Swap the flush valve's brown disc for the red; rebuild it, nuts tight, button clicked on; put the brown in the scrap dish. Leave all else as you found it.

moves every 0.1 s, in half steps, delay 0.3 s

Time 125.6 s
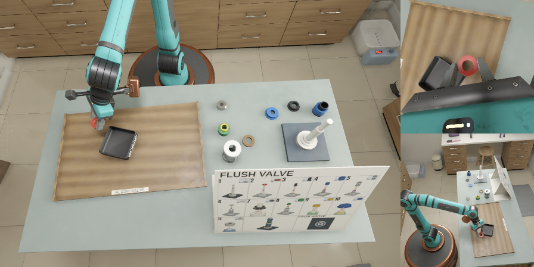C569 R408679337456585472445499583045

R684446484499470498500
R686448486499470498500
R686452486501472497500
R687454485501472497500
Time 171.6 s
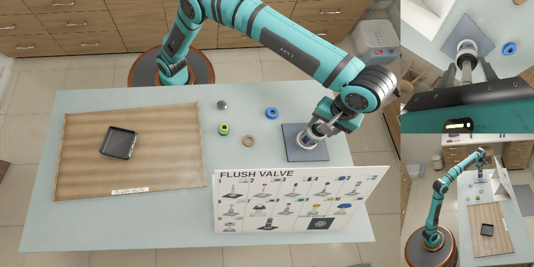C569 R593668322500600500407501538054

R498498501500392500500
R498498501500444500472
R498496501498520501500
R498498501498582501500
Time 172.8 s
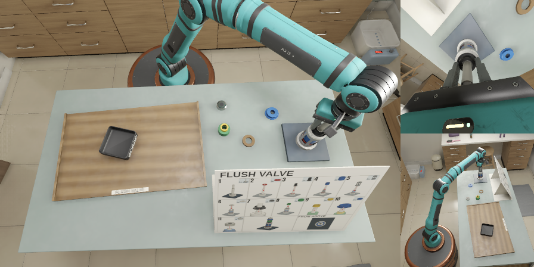C569 R594668322500600500421500562036

R497498499499654498500
R497498499499654498500
R497498499499654498500
R497498499499648498500
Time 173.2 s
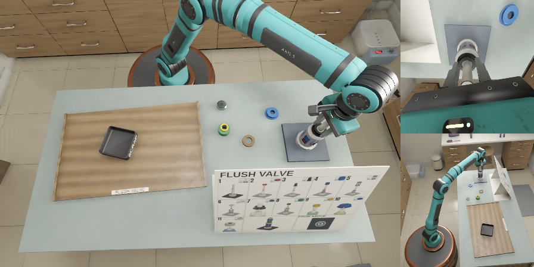C569 R594668322499600500493500600036

R497498499499610498500
hold
hold
hold
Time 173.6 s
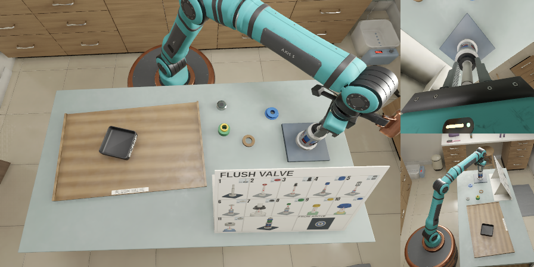C569 R594668322500600500565500576036

hold
hold
R497498499500454500518
R497498499500408500500
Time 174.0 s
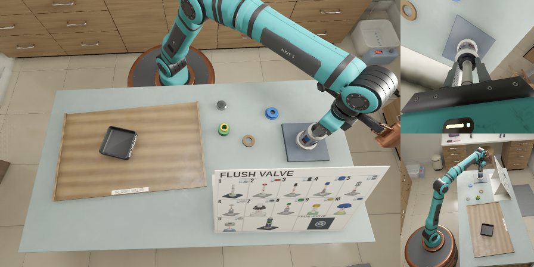C569 R594668322500600500573500568036

R498496501500368500500
R498496504499352498500
R497496502500346500500
R498496501500346500500
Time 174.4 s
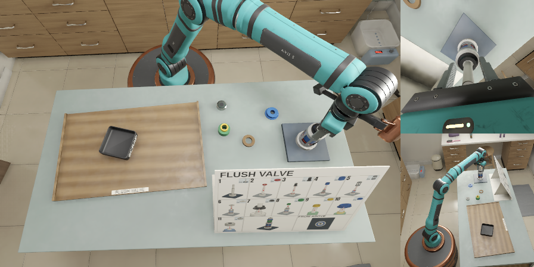C569 R593668322500600500545500589054

R498496501500346500500
R498498501500346500500
R498498501500344500500
R498498501501344502500
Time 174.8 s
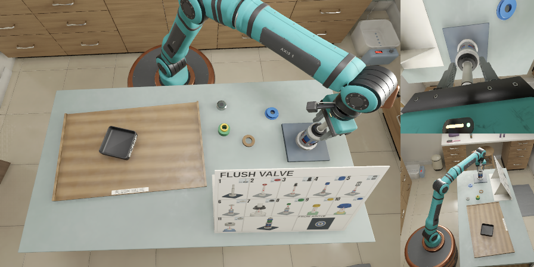C569 R593668322500600499465501594054

R498496501501344502500
R498496501501346502500
R498496501501346502500
R498498501501354502500
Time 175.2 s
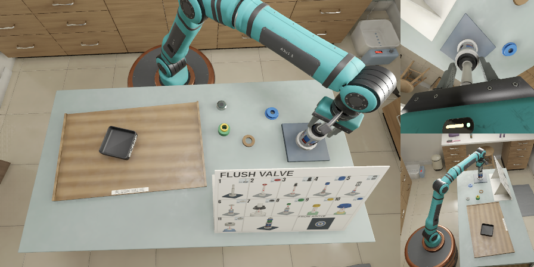C569 R594668322500600499407501537054

R498498501501390502500
R498498501500444500472
R498498501500518500500
R497498502500582500500
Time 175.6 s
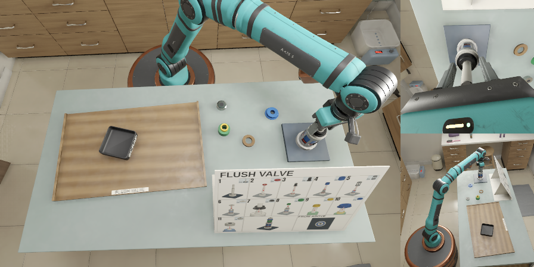C569 R594668322500600500408500462054

R497498502500626500500
R497498502500646500500
R497498502500654500500
R497498502500656500500
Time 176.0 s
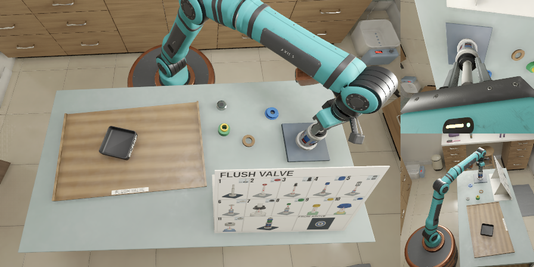C569 R594668322500600500401500484037

R497498502500656500500
R497498502500656500500
R498498501500656500500
R498498501500656500500
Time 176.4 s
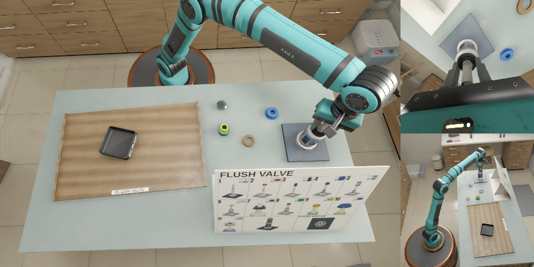C569 R594668322500600500421500561037

R497498499500656500500
R497498499500656500500
R497498499500656500500
R497498499500648500500
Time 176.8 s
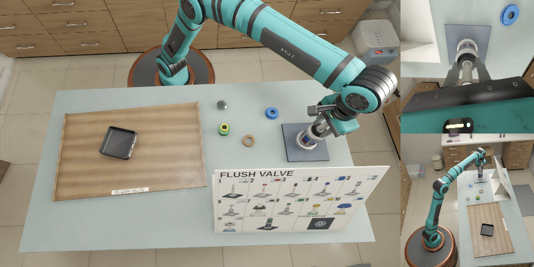C569 R594668322500600500492500600037

R497498499500610500500
hold
hold
hold
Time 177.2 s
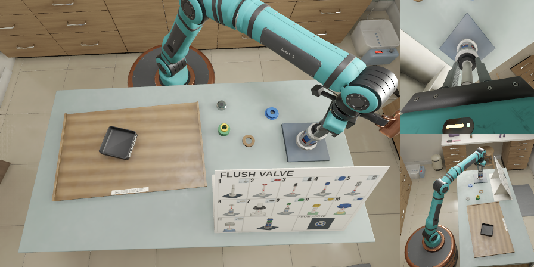C569 R594668322500600500565500576036

hold
hold
R497498499499454498517
R497498499499408498500
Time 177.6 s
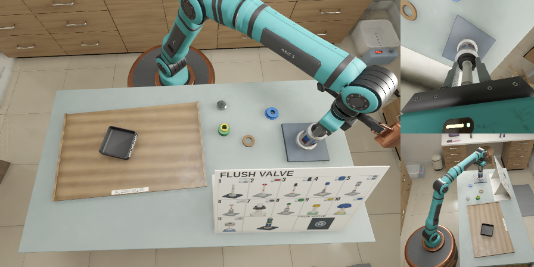C569 R594668322500600500573500568036

R497498499500368500500
R498496501500352500500
R499496503500346500500
R498496501500346500500
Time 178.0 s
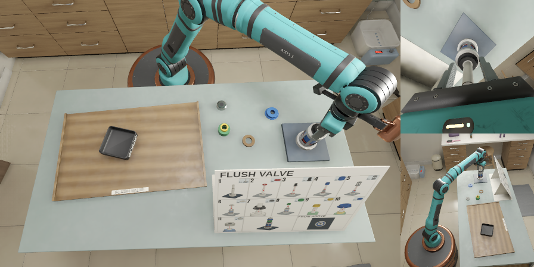C569 R593668322500600500545500589053

R497496502500344500500
R497498502501344502500
R498498501501344502500
R498498501501346502500
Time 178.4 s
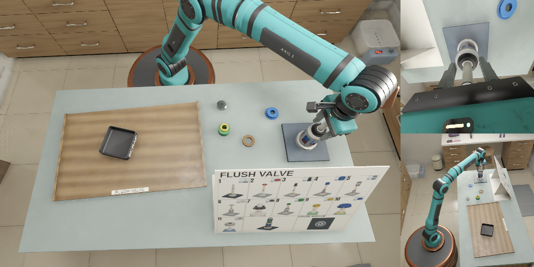C569 R594668322500600499465501594053

R498496501501346502500
R498496501501346502500
R498496501501346502500
R498498501501352502500
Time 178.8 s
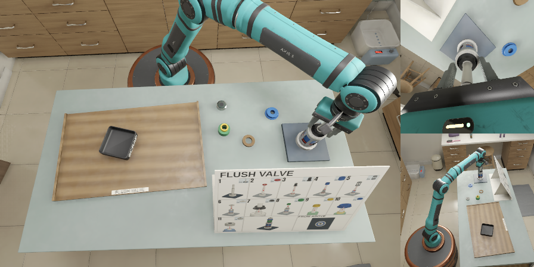C569 R594668322500600499407500538053

R498498501500390500500
R498498501500444500472
R498498501500520500500
R498498501500582500500
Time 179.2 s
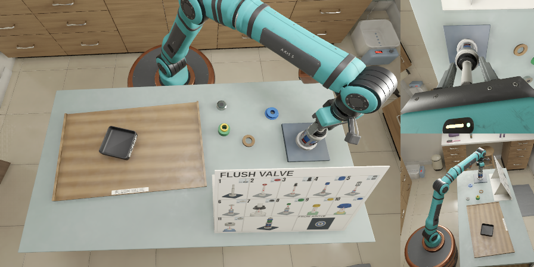C569 R594668322500600500408500461053

R497498502500626500500
R497498502500646500500
R497498502500654500500
R497498502500656500500
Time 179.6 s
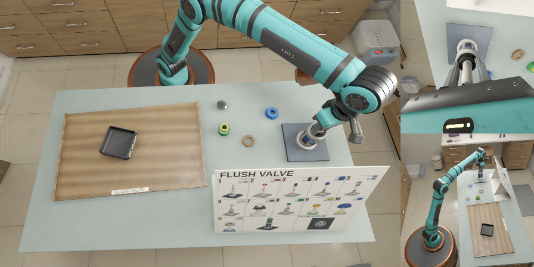C569 R594668322500600500401500484036

R497498502500656500500
R497498502500656500500
R497498499500656500500
R497498499500656500500
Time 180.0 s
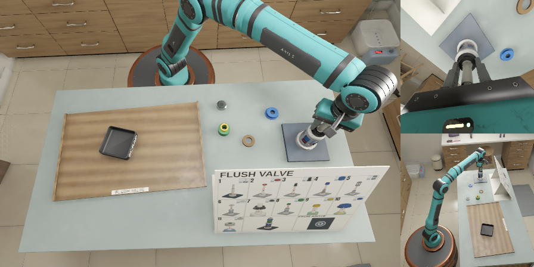C569 R594668322500600500421500562036

R497498499500656500500
R497498499499654498500
R497498499499654498500
R497498499499648498500
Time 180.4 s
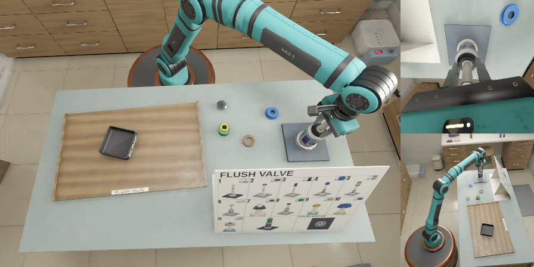C569 R594668322500600500493500600036

R497498499499610498500
hold
hold
hold
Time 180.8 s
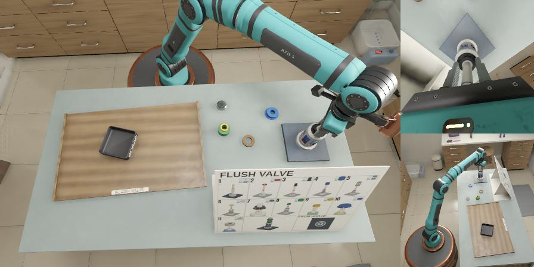C569 R594668322500600500565500576036

hold
hold
R497498499500454500518
R497498499500408500500
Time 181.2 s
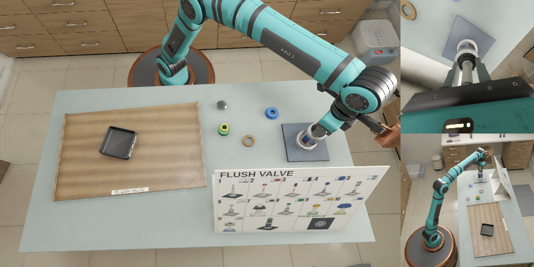C569 R594668322500600500573500568036

R497498499500368500500
R498496501500352500500
R498496504500346500500
R498496501500346500500
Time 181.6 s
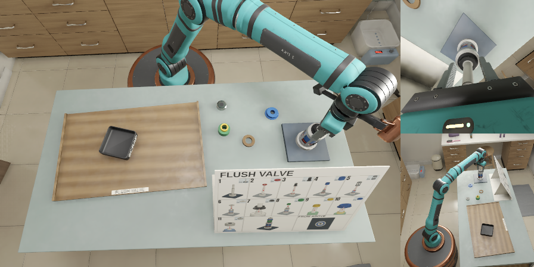C569 R593669322500600500545500589054

R498498501500344500500
R498498501502344499500
R498498501502344499500
R497496502501346502500
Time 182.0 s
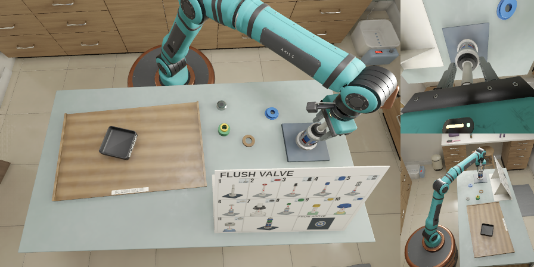C569 R594668322500600499465501594054

R498496501501346502500
R498496501501346502500
R498498501501346502500
R498498501500352500500
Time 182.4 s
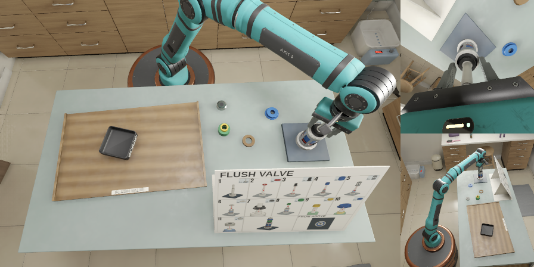C569 R593668322500600500407501538054

R498498501500390500500
R498498501500444500472
R498498501498520501500
R498498501498584501500
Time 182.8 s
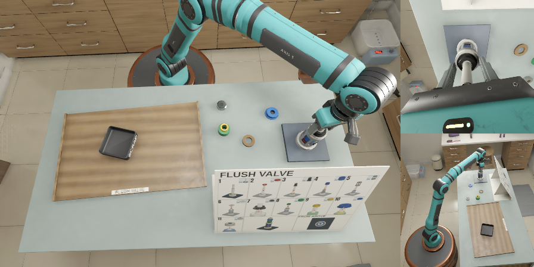C569 R594668322501600500408501461054

R497498502500626500500
R497498502500646500500
R497498502500652500500
R497498502500654500500
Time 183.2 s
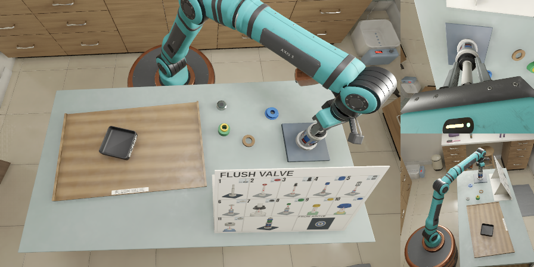C569 R594669322500600500401500485036

R497498502500654500500
R497498502500656500500
R498498501500656500500
R498498501500656500500
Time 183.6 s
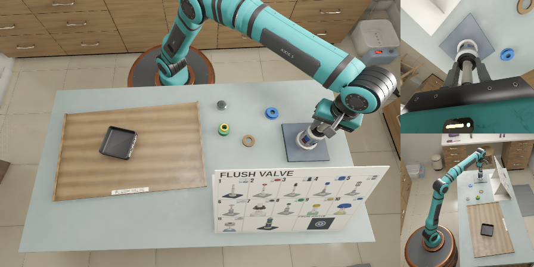C569 R594669322500600500421500562036

R498498501500654500500
R497498499500654500500
R497498499500654500500
R497498499499648498500
